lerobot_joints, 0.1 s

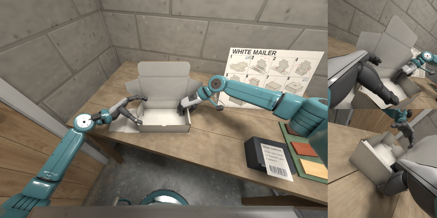R joints 77 36 -85 80 103 -52 -60, 531 -117 20, 8 1 -100, -1 100 0, 3, tips 16 40 123, 22 58 124, 4 58 125. L joints 14 28 -14 107 88 -42 16, 478 93 111, -6 -95 -31, -99 10 -12, 96, tips 15 14 122, 21 -108 122, 4 -110 123. Torso joints 272. Base. Head 0 52. Camera 158 0 521, 62 0 -78, 0 -100 0
{"right_j1.pos": 76.8, "right_j2.pos": 36.1, "right_j3.pos": -84.8, "right_j4.pos": 80.1, "right_j5.pos": 102.9, "right_j6.pos": -52.4, "right_j7.pos": -60.0, "right_grip.pos": 3, "right_thumb_x.pos": 16.4, "right_thumb_y.pos": 39.9, "right_thumb_z.pos": 122.7, "right_index_x.pos": 22.0, "right_index_y.pos": 58.0, "right_index_z.pos": 124.5, "right_middle_x.pos": 4.1, "right_middle_y.pos": 58.2, "right_middle_z.pos": 124.8, "left_j1.pos": 13.5, "left_j2.pos": 28.2, "left_j3.pos": -13.7, "left_j4.pos": 107.4, "left_j5.pos": 87.8, "left_j6.pos": -42.5, "left_j7.pos": 15.9, "left_grip.pos": 100, "left_thumb_x.pos": 14.9, "left_thumb_y.pos": 13.5, "left_thumb_z.pos": 121.8, "left_index_x.pos": 20.8, "left_index_y.pos": -108.0, "left_index_z.pos": 122.2, "left_middle_x.pos": 4.3, "left_middle_y.pos": -109.9, "left_middle_z.pos": 122.9, "t1.pos": 272.2, "forward.pos": 0.0, "left.pos": 0.0, "turn_left.pos": 0.0, "pan.pos": 0.0, "tilt.pos": 51.5}

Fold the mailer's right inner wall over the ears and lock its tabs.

{"right_j1.pos": 76.8, "right_j2.pos": 36.0, "right_j3.pos": -84.8, "right_j4.pos": 80.0, "right_j5.pos": 102.9, "right_j6.pos": -52.5, "right_j7.pos": -60.1, "right_grip.pos": 0, "right_thumb_x.pos": 19.4, "right_thumb_y.pos": 68.9, "right_thumb_z.pos": 107.7, "right_index_x.pos": 20.0, "right_index_y.pos": 39.0, "right_index_z.pos": 116.5, "right_middle_x.pos": 4.3, "right_middle_y.pos": 46.6, "right_middle_z.pos": 119.5, "left_j1.pos": 19.9, "left_j2.pos": 32.5, "left_j3.pos": -18.1, "left_j4.pos": 111.5, "left_j5.pos": 76.0, "left_j6.pos": -46.8, "left_j7.pos": 28.6, "left_grip.pos": 100, "left_thumb_x.pos": 14.9, "left_thumb_y.pos": 14.5, "left_thumb_z.pos": 121.8, "left_index_x.pos": 20.8, "left_index_y.pos": -110.0, "left_index_z.pos": 122.2, "left_middle_x.pos": 4.3, "left_middle_y.pos": -108.9, "left_middle_z.pos": 123.9, "t1.pos": 272.2, "forward.pos": -0.1, "left.pos": 0.0, "turn_left.pos": 0.0, "pan.pos": 0.1, "tilt.pos": 51.5}
